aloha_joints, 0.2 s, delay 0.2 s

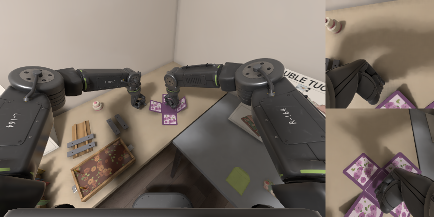R joints 95 11 -120 68 104 -63 143, 589 -20 21, 4 60 -80, 3 -80 -60, 0, tips 18 37 68, 14 40 105, 5 36 62, -8 33 56, -19 32 50. L joints 93 24 -117 72 -77 63 -47, 592 104 16, 1 -65 -76, -1 -76 65, 0, tips 18 -37 67, 15 -40 105, 5 -36 62, -8 -34 55, -19 -33 50. Torso joints 667. Base. Head 0 50. Camera 132 1 533, 64 0 -77, 0 -100 0
[1.615, 0.422, -2.043, 1.250, -1.343, 1.098, -0.814, 0.00, 0.018, -0.037, 0.067, 0.015, -0.040, 0.105, 0.005, -0.036, 0.062, -0.008, -0.034, 0.055, -0.019, -0.033, 0.050, 1.654, 0.187, -2.102, 1.182, 1.818, -1.097, 2.502, 0.00, 0.018, 0.037, 0.068, 0.014, 0.040, 0.105, 0.005, 0.036, 0.062, -0.008, 0.033, 0.056, -0.019, 0.032, 0.050, 0.667, 0.000, 0.000, 0.000, 0.002, 0.874]

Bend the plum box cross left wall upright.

[1.613, 0.421, -2.042, 1.245, -1.342, 1.097, -0.817, 0.00, 0.018, -0.037, 0.067, 0.015, -0.041, 0.105, 0.006, -0.037, 0.062, -0.008, -0.034, 0.055, -0.019, -0.033, 0.050, 1.602, 0.184, -2.072, 1.155, 1.769, -1.097, 2.505, 0.00, 0.018, 0.037, 0.068, 0.014, 0.040, 0.105, 0.005, 0.036, 0.062, -0.009, 0.033, 0.056, -0.018, 0.033, 0.051, 0.668, 0.000, 0.000, 0.000, 0.001, 0.874]
